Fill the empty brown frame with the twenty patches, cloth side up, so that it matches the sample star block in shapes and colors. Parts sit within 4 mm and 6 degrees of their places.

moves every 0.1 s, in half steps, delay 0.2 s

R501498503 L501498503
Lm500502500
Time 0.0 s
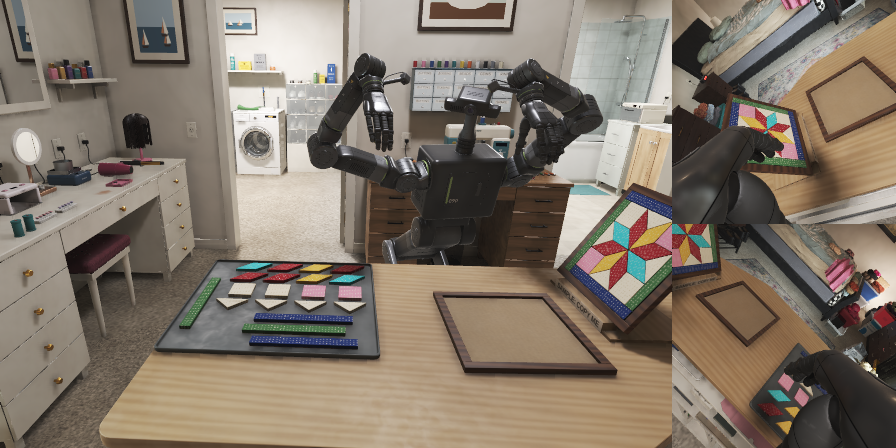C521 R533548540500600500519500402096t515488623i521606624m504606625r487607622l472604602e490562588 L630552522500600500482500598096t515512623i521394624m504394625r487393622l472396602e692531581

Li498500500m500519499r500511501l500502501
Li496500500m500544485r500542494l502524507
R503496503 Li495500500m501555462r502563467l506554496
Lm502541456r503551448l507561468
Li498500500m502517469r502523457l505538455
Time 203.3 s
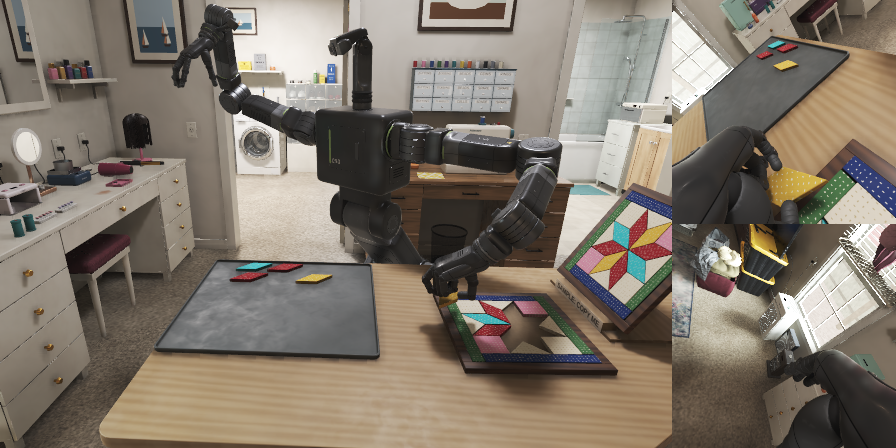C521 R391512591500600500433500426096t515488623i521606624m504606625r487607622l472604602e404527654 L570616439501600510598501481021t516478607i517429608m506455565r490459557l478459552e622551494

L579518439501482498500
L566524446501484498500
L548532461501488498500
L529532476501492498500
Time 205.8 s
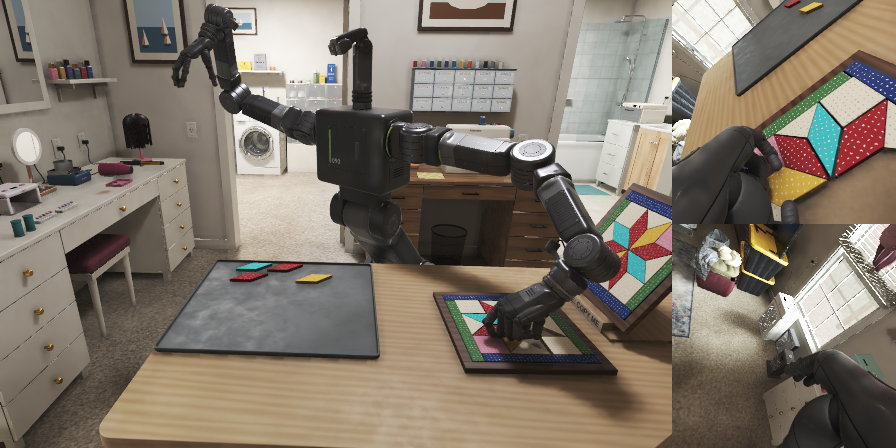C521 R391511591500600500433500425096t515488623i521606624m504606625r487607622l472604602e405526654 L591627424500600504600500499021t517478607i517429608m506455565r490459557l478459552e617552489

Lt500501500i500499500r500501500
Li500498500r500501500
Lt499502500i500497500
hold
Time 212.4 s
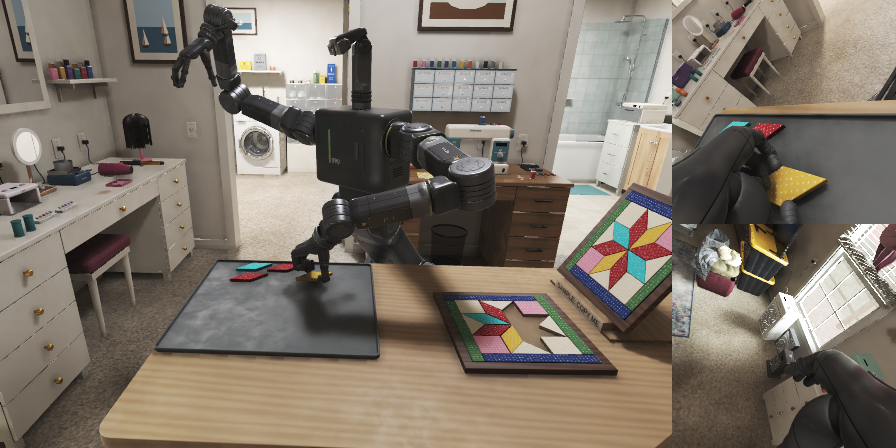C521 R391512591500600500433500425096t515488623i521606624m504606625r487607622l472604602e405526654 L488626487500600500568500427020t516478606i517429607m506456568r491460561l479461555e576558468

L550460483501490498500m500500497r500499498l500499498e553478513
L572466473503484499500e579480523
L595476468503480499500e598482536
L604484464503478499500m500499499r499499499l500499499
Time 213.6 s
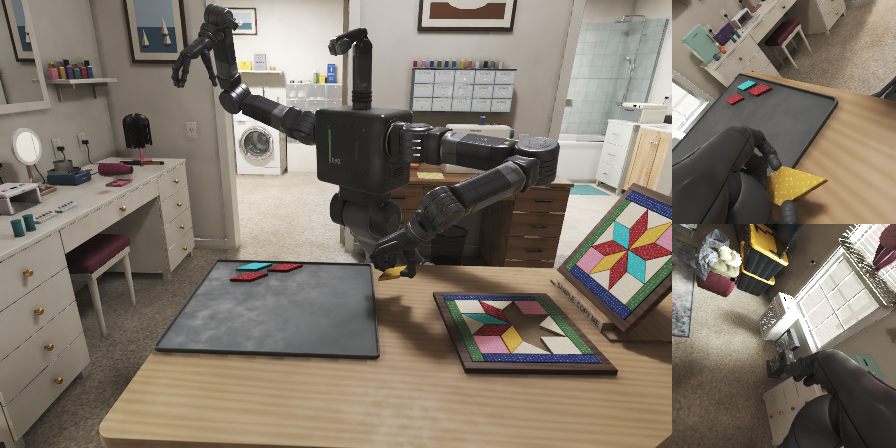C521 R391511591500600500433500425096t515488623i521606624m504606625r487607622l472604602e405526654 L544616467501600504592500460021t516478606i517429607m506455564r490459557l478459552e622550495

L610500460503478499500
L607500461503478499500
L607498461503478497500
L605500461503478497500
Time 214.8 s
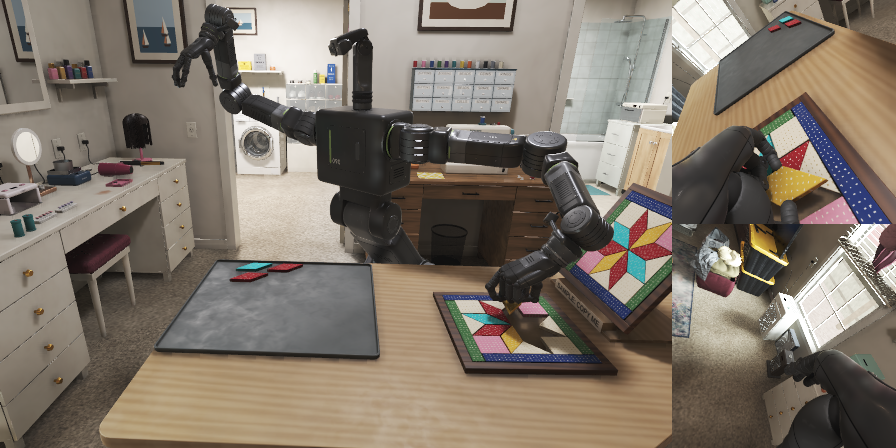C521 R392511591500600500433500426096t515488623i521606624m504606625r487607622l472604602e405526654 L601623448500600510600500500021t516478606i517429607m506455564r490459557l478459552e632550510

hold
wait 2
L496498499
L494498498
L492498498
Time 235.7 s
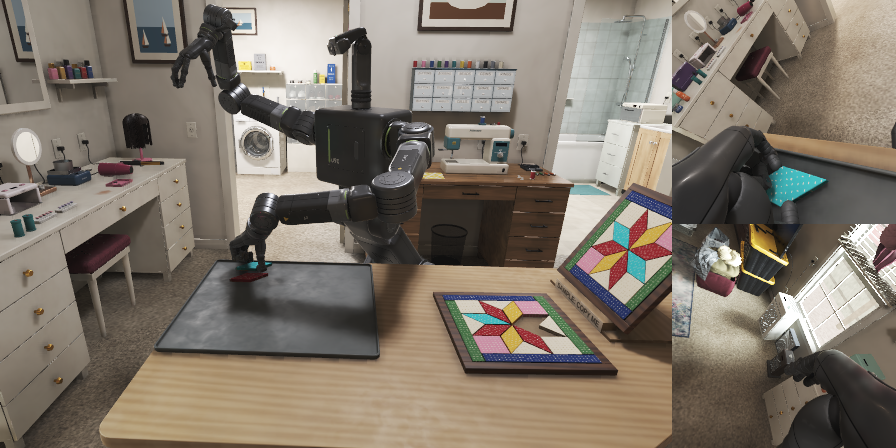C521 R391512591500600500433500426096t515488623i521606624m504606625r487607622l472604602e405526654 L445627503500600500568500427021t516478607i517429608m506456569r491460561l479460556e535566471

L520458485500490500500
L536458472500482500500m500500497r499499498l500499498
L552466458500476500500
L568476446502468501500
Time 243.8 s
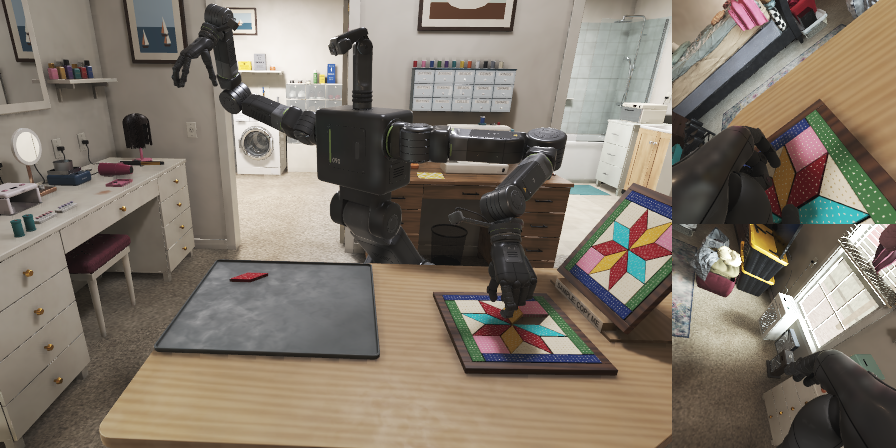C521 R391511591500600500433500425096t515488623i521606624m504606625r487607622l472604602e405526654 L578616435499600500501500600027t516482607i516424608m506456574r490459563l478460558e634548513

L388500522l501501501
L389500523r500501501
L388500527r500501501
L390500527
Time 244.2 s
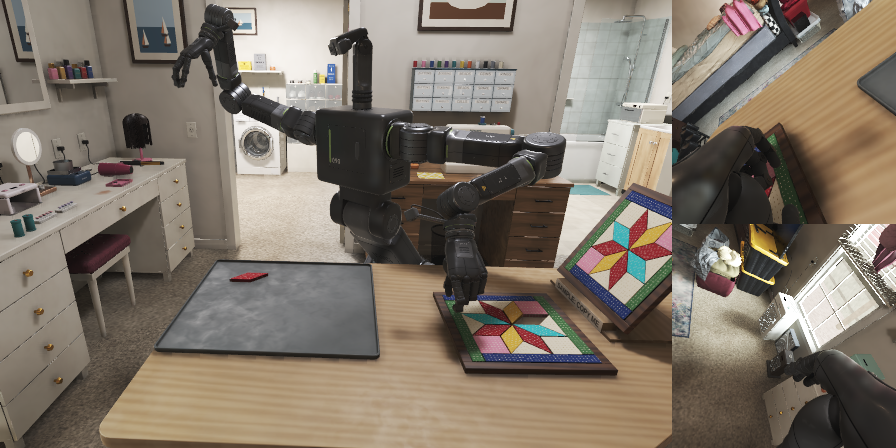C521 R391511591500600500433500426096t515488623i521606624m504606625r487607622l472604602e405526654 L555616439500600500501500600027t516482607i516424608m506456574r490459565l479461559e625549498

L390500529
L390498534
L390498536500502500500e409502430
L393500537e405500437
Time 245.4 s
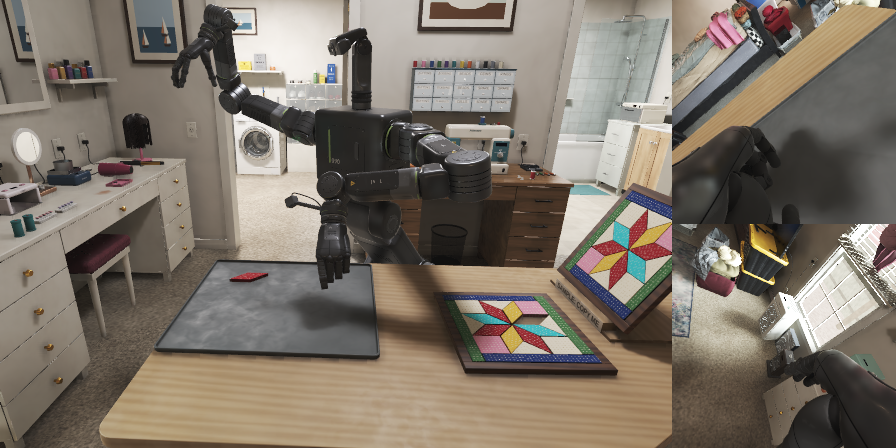C521 R391512591500600500433500426096t515488623i521606624m504606625r487607622l472604602e405526654 L491616462500600500503500600027t516482607i516424608m506456574r490460566l479461560e564554466

L403498553e387508512
L404498555e393508520
L408502556e396512527
L410508557500502500500e398514534
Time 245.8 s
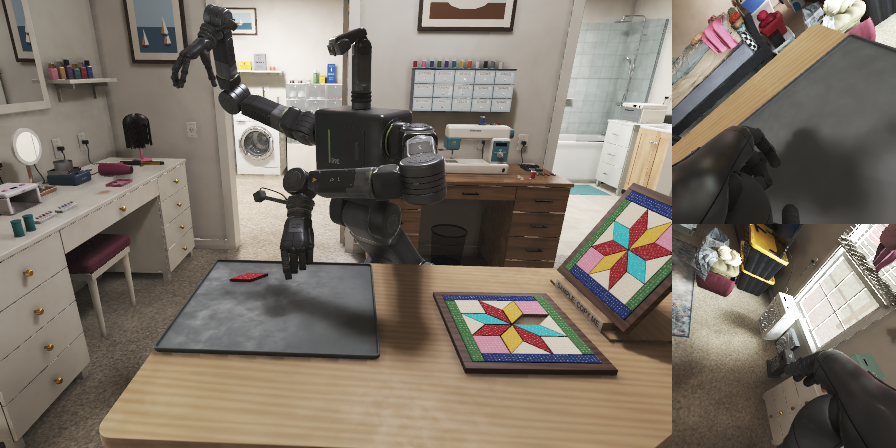C521 R391512591500600500433500426096t515488623i521606624m504606625r487607622l472604602e405526654 L470616473500600500503500600027t516482607i516424608m506456574r490460566l479461560e541556468

L420518552e410514536
L435524544
L454530531
L472530520
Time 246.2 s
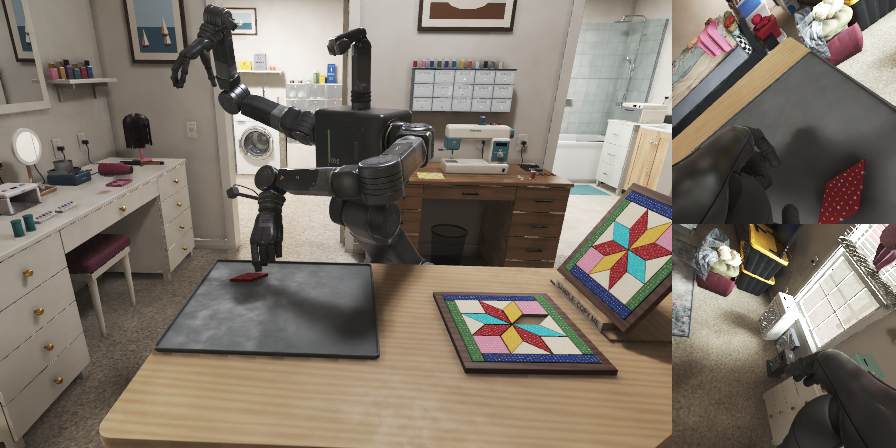C521 R390512591500600500433500426096t515488623i521606624m504606625r487607622l472604602e405526654 L451620485501600500504500600027t516482607i516424608m506456574r490460566l479461560e522559475

L489520509
L499506502
hold
hold
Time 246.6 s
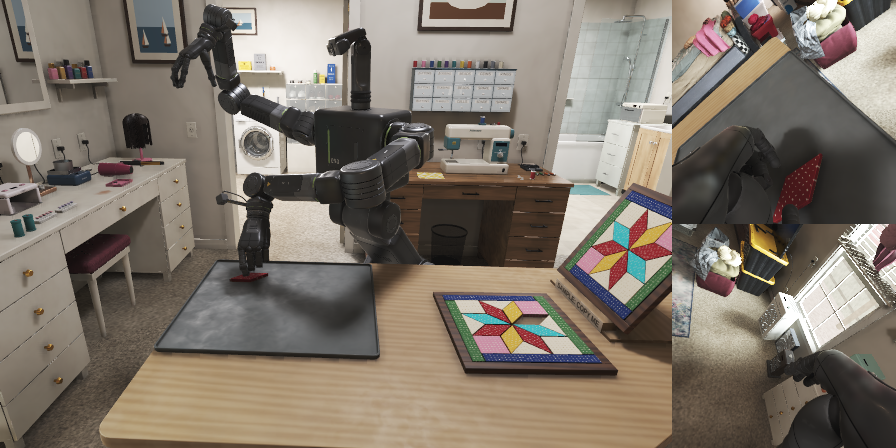C521 R391512591500600500433500426096t515488623i521606624m504606625r487607622l472604602e405526654 L447624488501600500504500600027t516482607i516424608m506456574r490460566l479461560e517562478

hold
hold
L504498499
L506496500
hold
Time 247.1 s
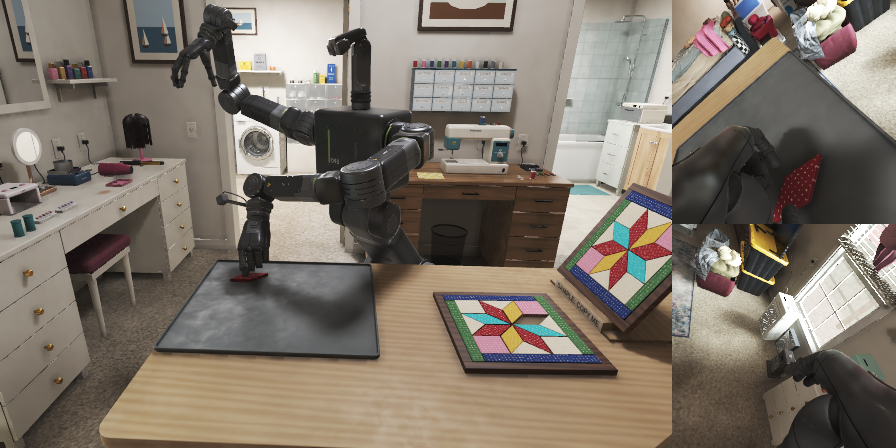C521 R391512591500600500433500426096t515488623i521606624m504606625r487607622l472604602e405526654 L447624488500600500504500600027t516482607i516424608m506456574r490460566l479461560e518562478

hold
hold
L496508501
L491518503
L493522502
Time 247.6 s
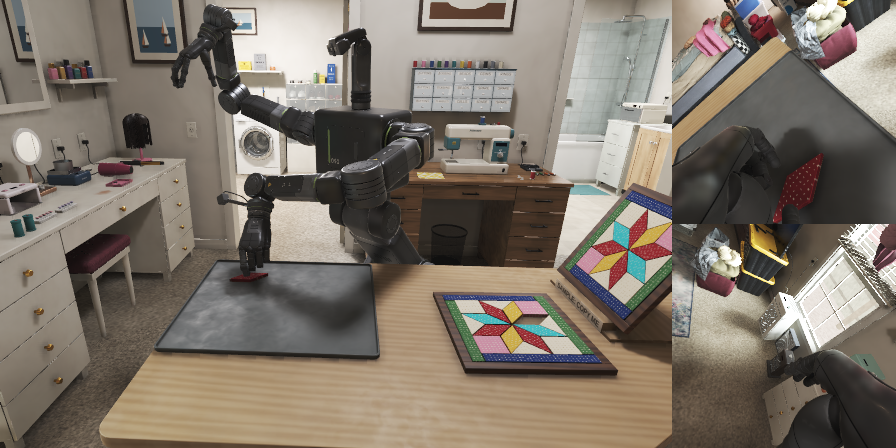C521 R391512591500600500433500425096t515488623i521606624m504606625r487607622l472604602e405526654 L447624488500600500504500600027t516482607i516424608m506456574r490460566l479461560e518562478

L497518501
L503514499501500503500
L503510499
hold
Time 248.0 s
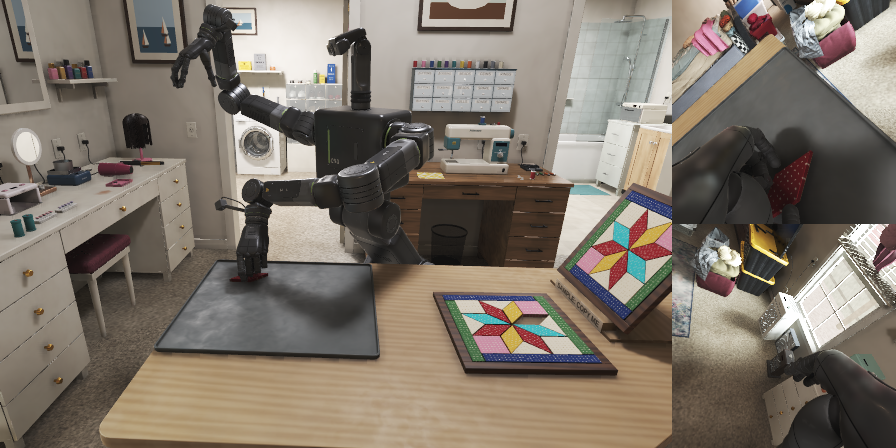C521 R391512591500600500433500426096t515488623i521606624m504606625r487607622l472604602e405526654 L445629488500600500504500600027t516482607i516424608m506456574r490460566l479461560e517565479

L502500501
hold
Lt501495500i501505500
hold
Li500506500
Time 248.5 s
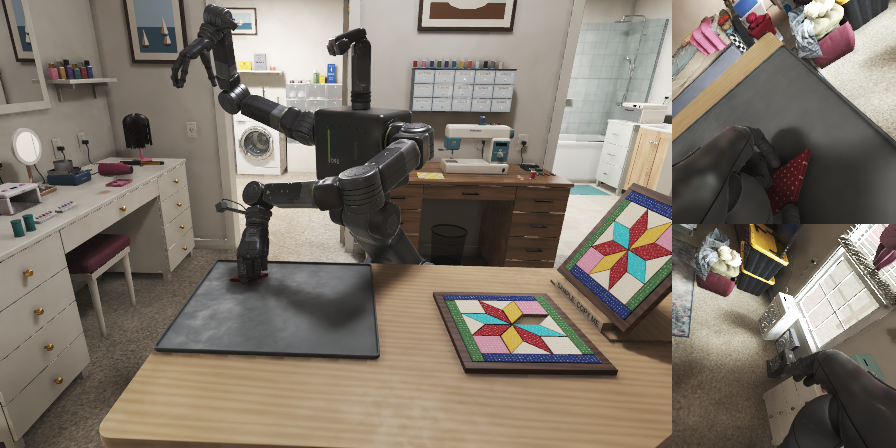C521 R391512591500600500433500425096t515488623i521606624m504606625r487607622l472604602e405526654 L445629488500600500504500600025t516481607i516425608m506456574r490460566l479461560e517565479

Lt499502499i500501499
Lt499500499i500503498m500500499r500500499l500500499
Lt500498499i501504498m500500497r500500497l500500497
L502496501t500496499l501500497
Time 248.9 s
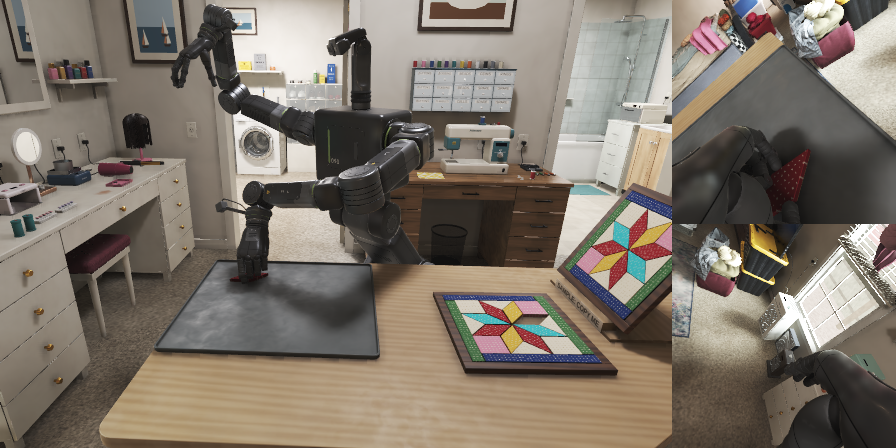C521 R391512591500600500433500426096t515488623i521606624m504606625r487607622l472604602e405526654 L445629488500600500504500600023t516480606i517429607m506456574r490460566l479461559e517565479

L502492501t501496499m500500497r500500497
L502482501t500496499i500504499m500500497r500500497l501499498
L503474499m500500497l500500498
L508466494m500500497r500500497l500500498
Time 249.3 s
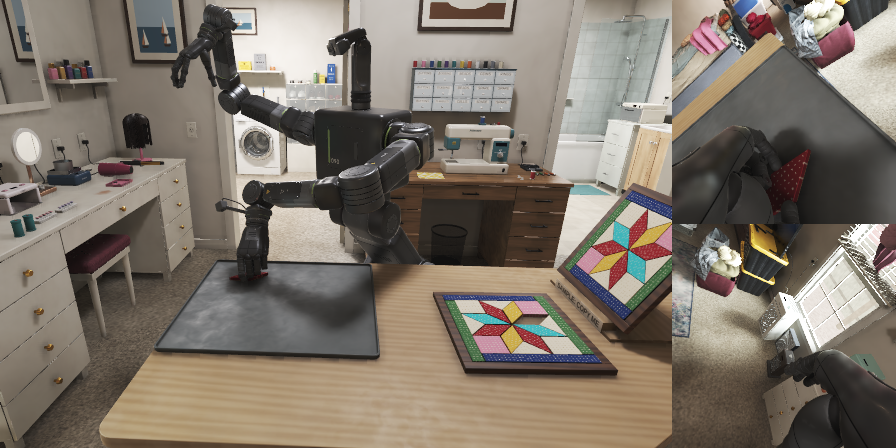C521 R391512591500600500433500426096t515488623i521606624m504606625r487607622l472604602e405526654 L445627488500600500504500600021t517479606i517429607m506456570r490460561l479460556e517565479

L515458486m500500497l500500498e513472487
L530458472e528470480
L546462456m500500497r500499499l500499499e550472470
L566470439e573478463
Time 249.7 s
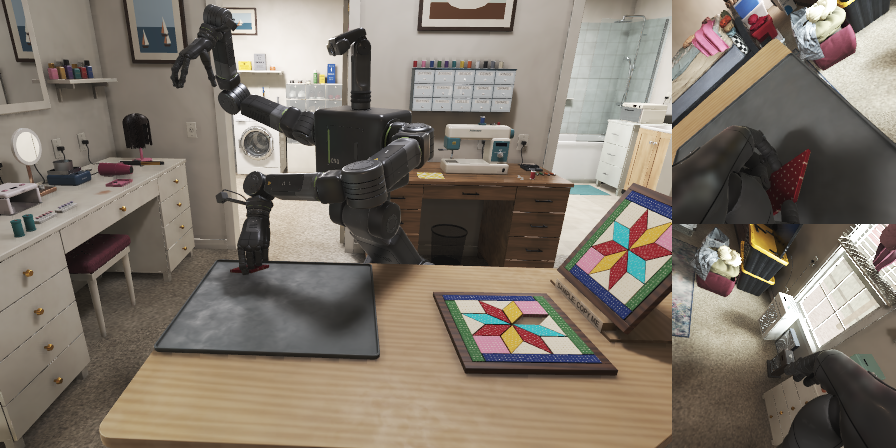C521 R391512591500600500433500425096t515488623i521606624m504606625r487607622l472604602e405526654 L448621485499600500504500600021t517478607i517429607m506456566r490460559l479460554e520560476

L579480431e590482462
L589488426r499499499l500499499e604486464
L593494427499498502500e606488471
L596498432
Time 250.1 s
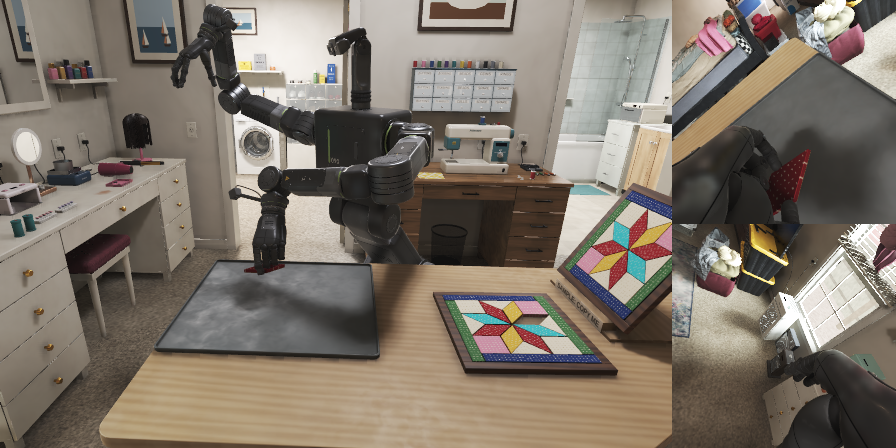C521 R391512591500600500433500425096t515488623i521606624m504606625r487607622l472604602e405526654 L463616471499600500504500600021t517478607i517429607m506456564r490459558l479459553e538556469

L599498435
L602498439
L603498441e615490504
L604500446e612488511
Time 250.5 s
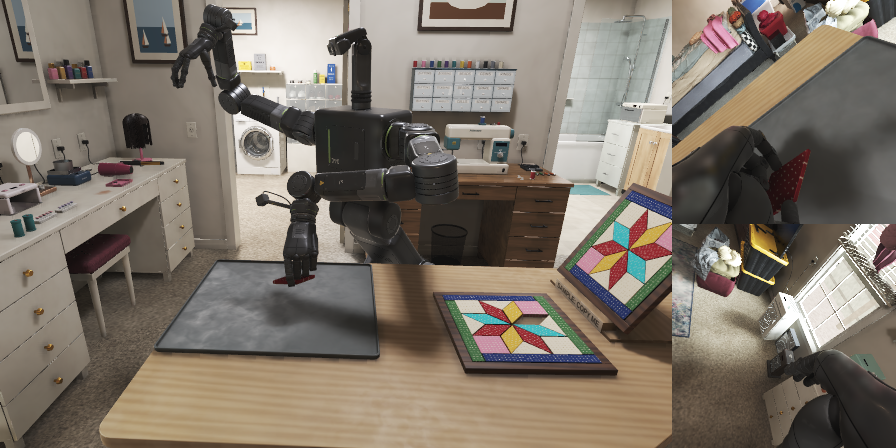C521 R391512591500600500433500425096t515488623i521606624m504606625r487607622l472604602e405526654 L483616458498600500503500600021t517478607i517429607m506456564r490458558l478459552e561555466

L607500449499498502500e615490521
L608500453e615492529
L610498458
L612500461502500501500
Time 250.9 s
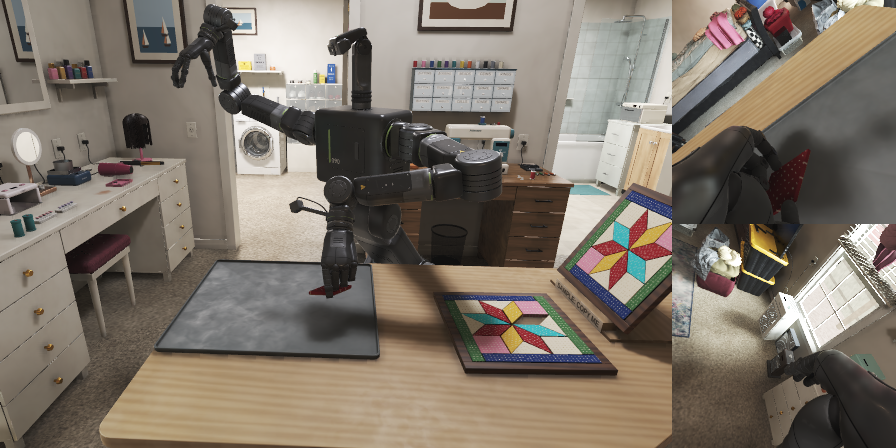C521 R391512591500600500433500425096t515488623i521606624m504606625r487607622l472604602e405526654 L508616446497600500502500600021t517478607i517429607m506456564r490458558l478459552e585553470

L612500465
L613500469499498502500
L614498474
L614498478
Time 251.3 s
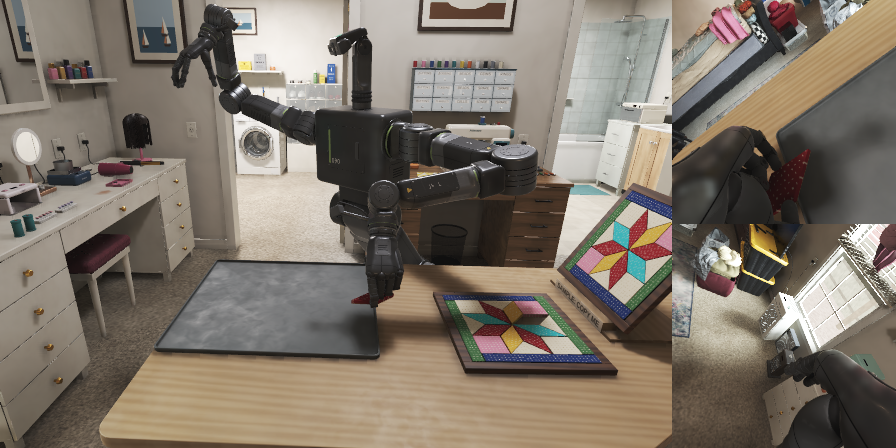C521 R391511591500600500433500425096t515488623i521606624m504606625r487607622l472604602e405526654 L528616440497600500502500600021t517478607i517429607m506456564r490458558l478459552e606552480

L616498481
L614498487
L613500490501498503500e566494580
L614500493
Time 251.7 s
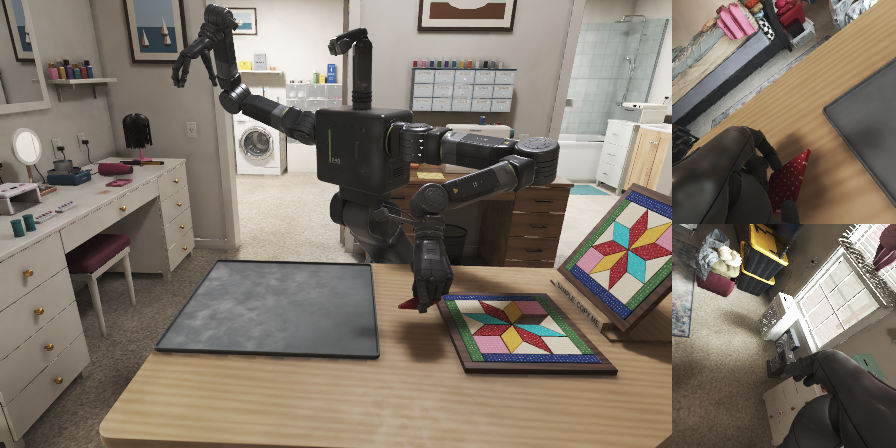C521 R391511591500600500433500425096t515488623i521606624m504606625r487607622l472604602e405526654 L551616436496600500502500600021t517478607i517429607m506456564r490458558l478459552e623550496

L613500497
L613500503
L609498506
L608500510499500502500e530492577
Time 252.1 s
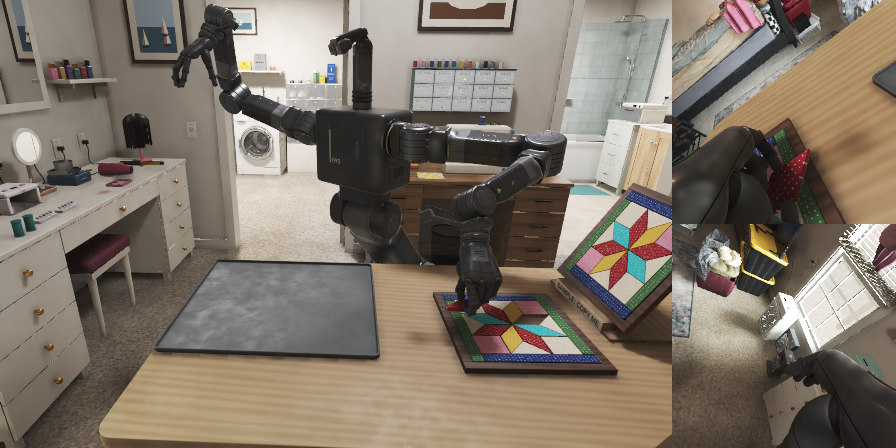C521 R391511591500600500433500425096t515488623i521606624m504606625r487607622l472604602e405526654 L575617436495600501501499600021t517478607i517429607m506456564r490458558l478459552e633548512

L610506513
L600514516
L589520516500498500500
L567528515
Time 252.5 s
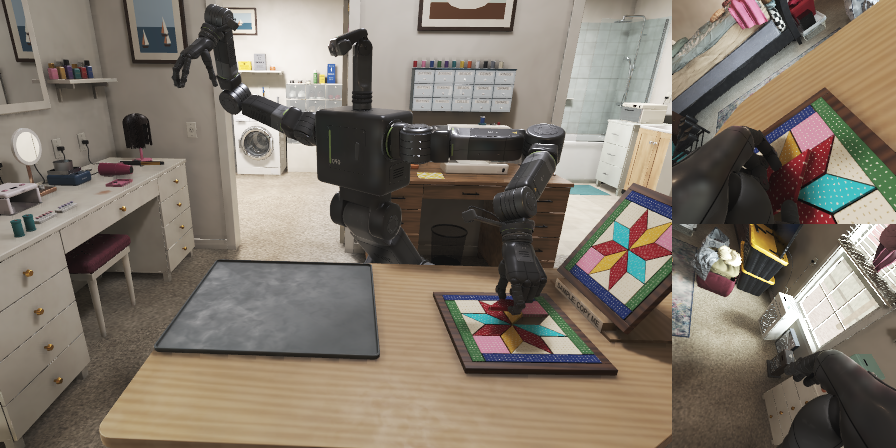C521 R392511591500600500433500426096t515488623i521606624m504606625r487607622l472604602e405526654 L597618438494600500501500600021t517478607i517429607m506456564r490458558l478459552e639545527

L547534511
L523528506e503508509
L508514502
hold
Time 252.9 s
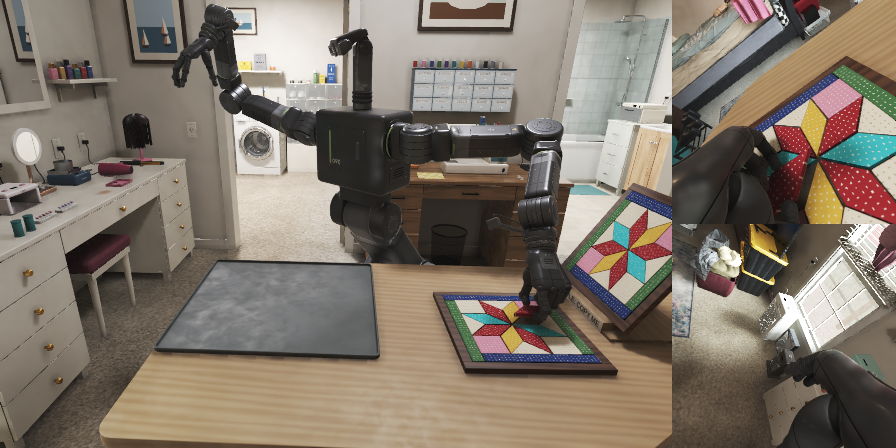C521 R391511591500600500433500425096t515488623i521606624m504606625r487607622l472604602e405526654 L608624441494600500500500600021t517478607i517429607m506456564r490458558l478459552e639545531

hold
hold
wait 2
L495500496
hold
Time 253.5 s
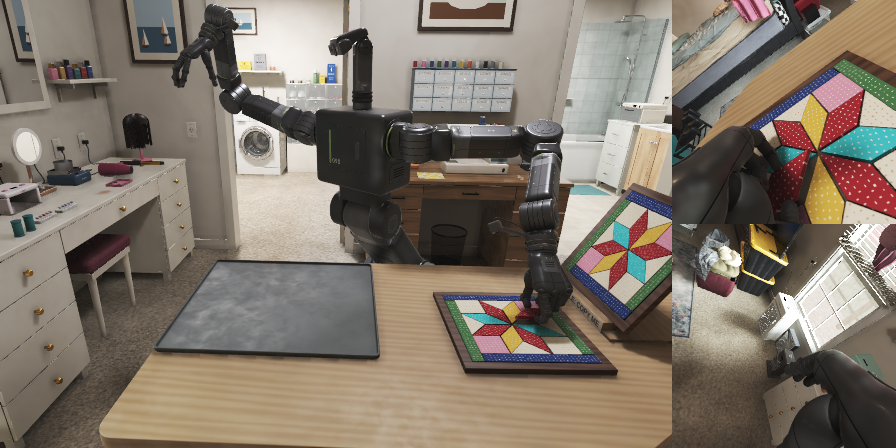C521 R391511591500600500433500425096t515488623i521606624m504606625r487607622l472604602e405526654 L608625441494600500500500600021t517478607i517429607m506456564r490458558l478459552e640545531

hold
L498498499
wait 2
L497500501501500496500
L495500503501500492500
L496504501
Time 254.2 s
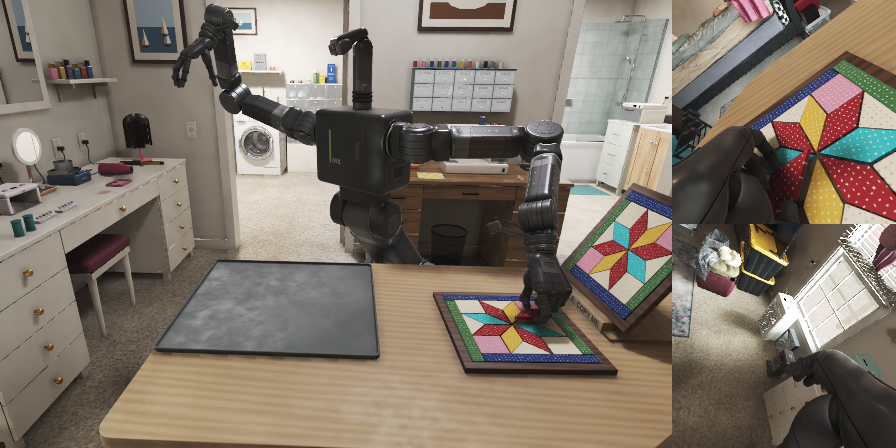C521 R392511591500600500433500426096t515488623i521606624m504606625r487607622l472604602e405526654 L608625441495600500500500600021t517478607i517429607m506456564r490458558l478459552e639545531

L496510499
L498512499
L498508499
L500504500
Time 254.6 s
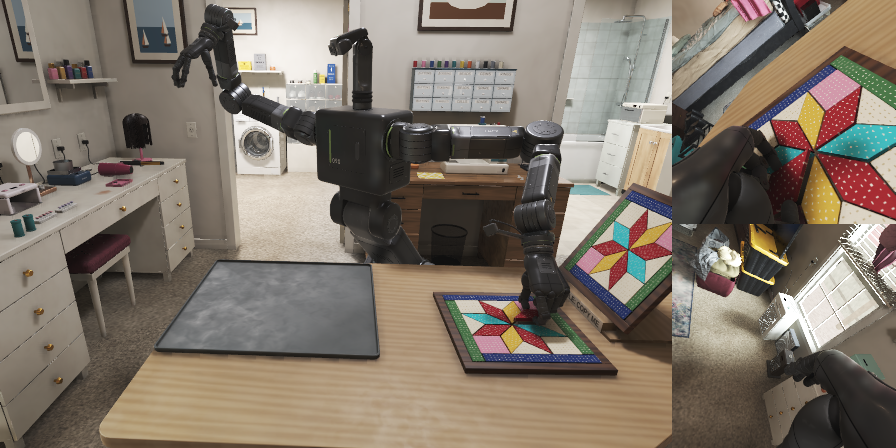C521 R391511591500600500433500426096t515488623i521606624m504606625r487607622l472604602e405526654 L608626441497600500500500600021t517478607i517429607m506456564r490458558l478459552e639546530

L500502500
L500502500
Li500503500r500499500
L500500500t500499499i500501500
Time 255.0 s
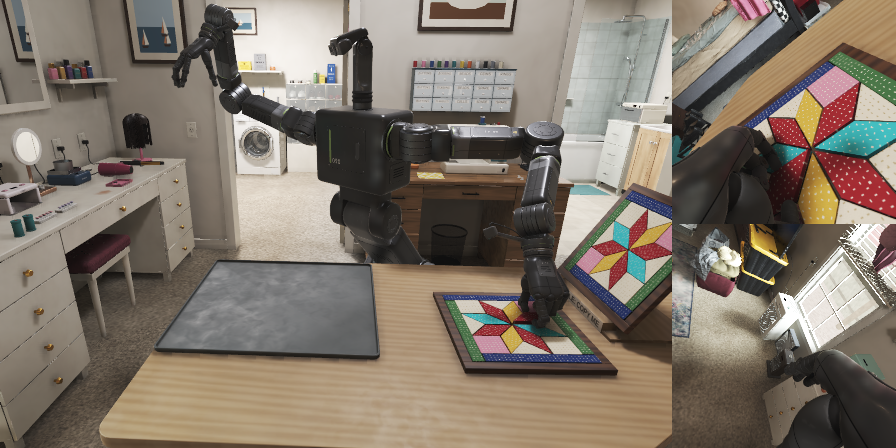C521 R391511591500600500433500426096t515488623i521606624m504606625r487607622l472604602e405526654 L608627441497600500500500600021t517478607i517429607m506456564r490458558l478459552e639546530

Lt500501500i500499500r500501500
Li500499500r500501500
Lt500502500i500498500
Lt500502500
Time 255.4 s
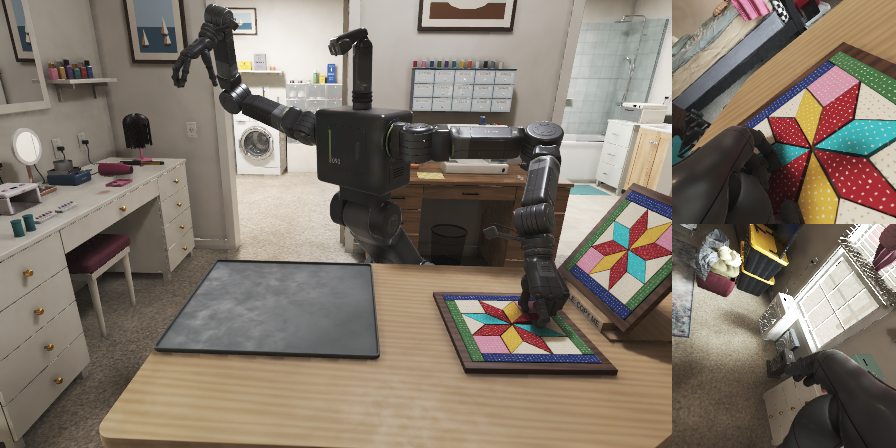C521 R391511591500600500433500426096t515488623i521606624m504606625r487607622l472604602e405526654 L608627441497600500500500600022t517479607i517428607m506456564r490459558l478459552e639546530

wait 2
Li500498500
Li499498500
hold
Li499499501
hold
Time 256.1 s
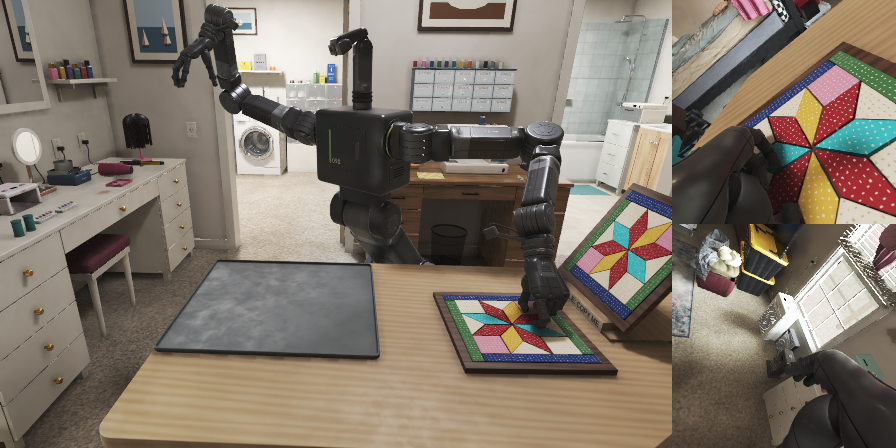C521 R391511591500600500433500425096t515488623i521606624m504606625r487607622l472604602e405526654 L608627441497600500500500600025t517481606i516426607m506456564r490459558l478459552e639546530

Lt499500500
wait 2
L498492499
L500484500t500503501i499496501m500500501
L501478503t499507504i498492504m500501505r500501504l500501502
L502474507i499494504m500500506l501503503
L505458516499500497500t499504503m500500506l501502505
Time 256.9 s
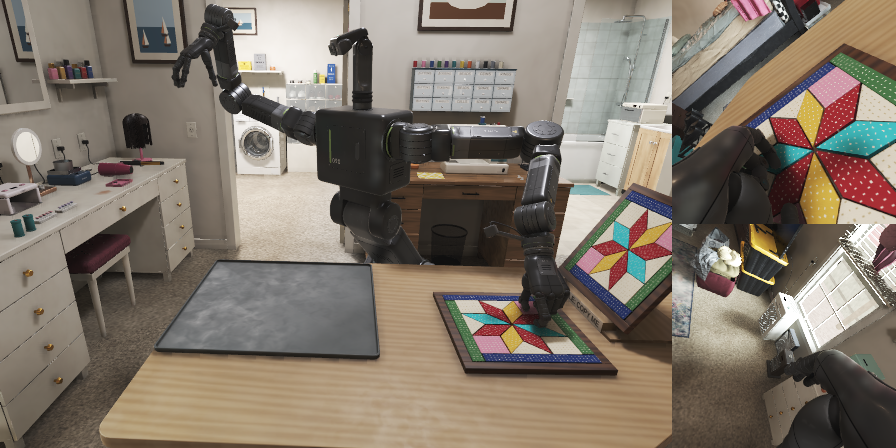C521 R391511591500600500433500426096t515488623i521606624m504606625r487607622l472604602e405526654 L608626441497600500500500600027t516483607i516424608m506456565r490459558l478459552e639545531

L509440524m500500505r500500502
L513424530t500500501r500500502l500500503e504474552
L514416534m500500502r500500502e502472558
L516412535r500500502l500500502e500470559
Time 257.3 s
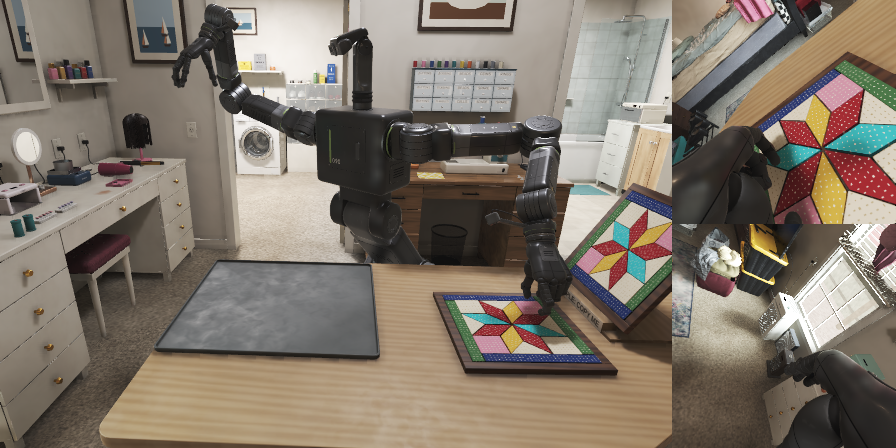C521 R392511591500600500433500425096t515488623i521606624m504606625r487607622l472604602e405526654 L611614446499600500500500600035t515488611i515419612m506457573r490460563l479461557e640540539

L514412534r500500502e496468558
L514410534r500500502e494472557
L514412534501500498500e493476554
L513420532
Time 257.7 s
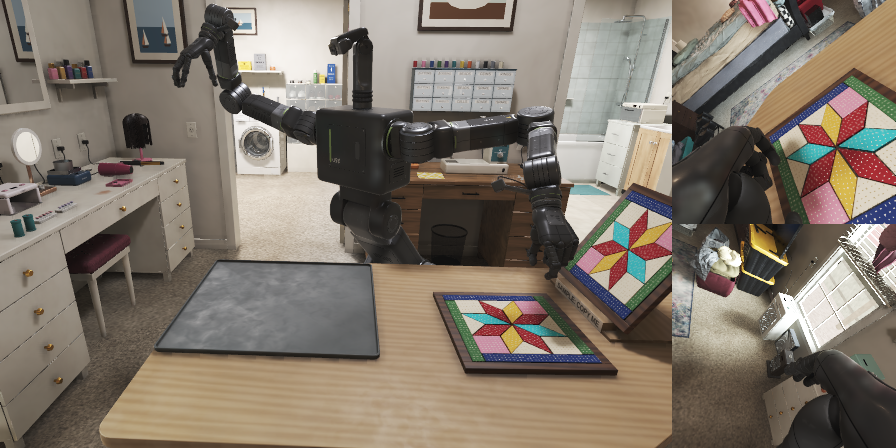C521 R391511591500600500433500426096t515488623i521606624m504606625r487607622l472604602e405526654 L614598453499600499500501600035t515488611i515419612m506457574r490460565l479461559e640534551

L510432526
L508450520
L505470510
L501486503
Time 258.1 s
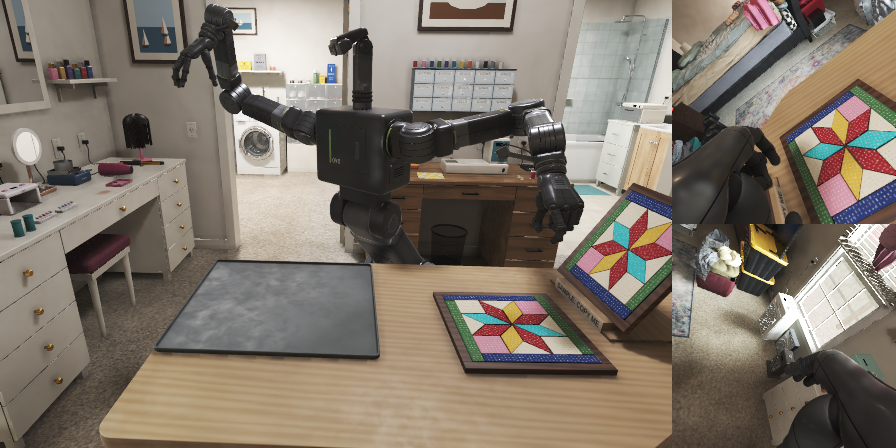C521 R391511591500600500433500426096t515488623i521606624m504606625r487607622l472604602e405526654 L616582459500600499500501600035t515488611i515419612m506457574r490460566l479461559e638530559

hold
hold
hold
hold
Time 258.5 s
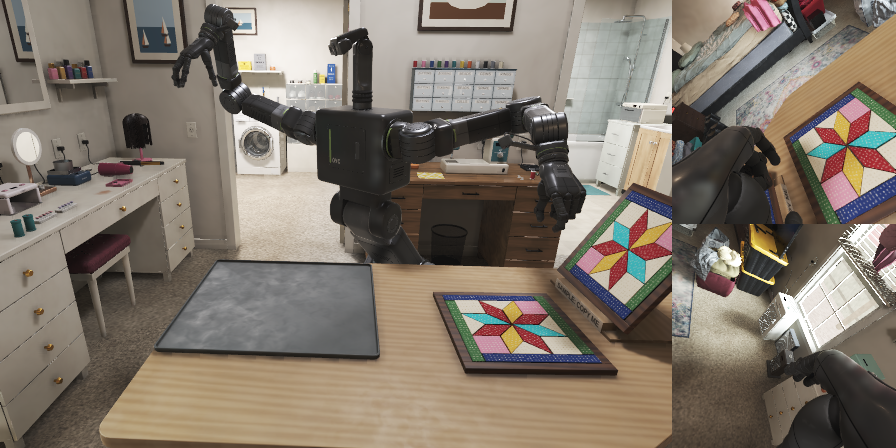C521 R391511591500600500433500426096t515488623i521606624m504606625r487607622l472604602e405526654 L617580460499600499500501600035t515488611i515419612m506457574r490460566l479461559e638530560

hold
hold
hold
hold
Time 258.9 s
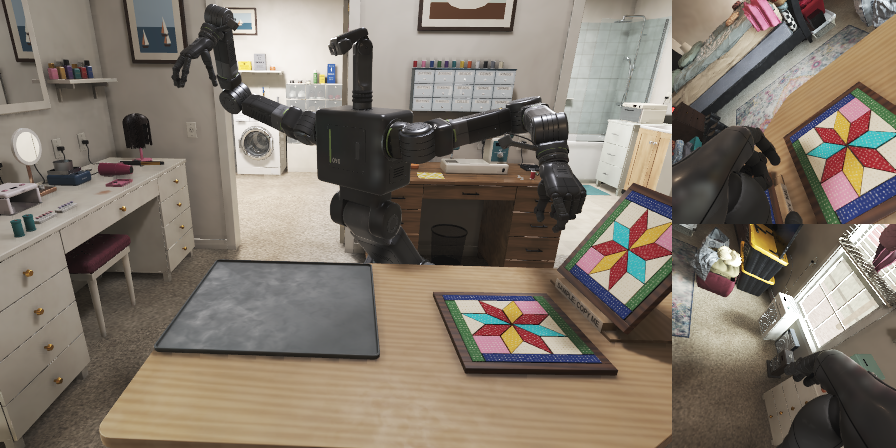C521 R391511591500600500433500425096t515488623i521606624m504606625r487607622l472604602e405526654 L617580460499600500500500600035t515488611i515419612m506457574r490460566l479461559e638530560

hold
hold
hold
hold
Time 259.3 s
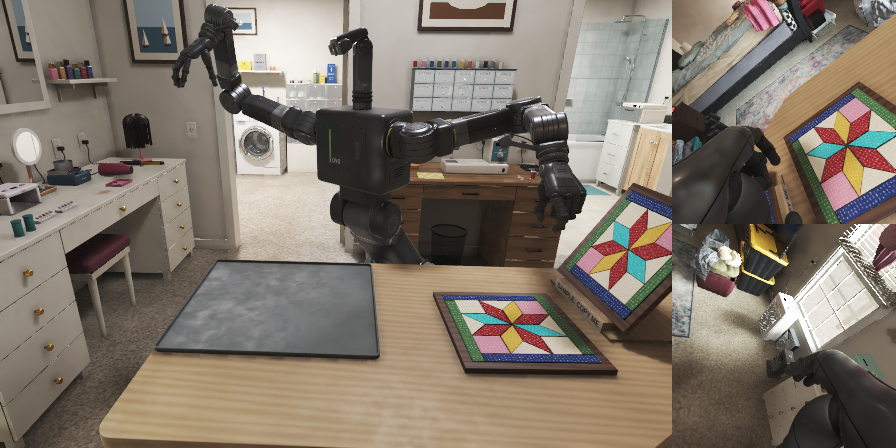C521 R391511591500600500433500425096t515488623i521606624m504606625r487607622l472604602e405526654 L617580460499600500500500600035t515488611i515419612m506457574r490460566l479461559e638530560

done
